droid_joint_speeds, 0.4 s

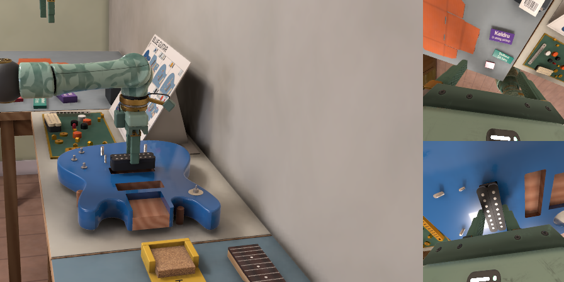R joints 109 78 -94 79 -125 112 -26, 483 -560 93, 0 2 -100, -17 -99 -2, 39. L joints 146 53 -111 94 163 -130 86, 489 320 292, 0 0 -100, 0 -100 0, 110. Torso joints 233. Base. Camera -8 -1820 627, 46 82 -34, 88 -47 7

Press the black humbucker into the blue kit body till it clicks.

[-0.04, 0.01, 0.00, 0.02, 0.03, -0.06, 0.03, 0.72, 0.00, 0.00, 0.00, 0.00, 0.00, 0.00, 0.00, 0.00, 0.000, 0.000, 0.000, 0.000]
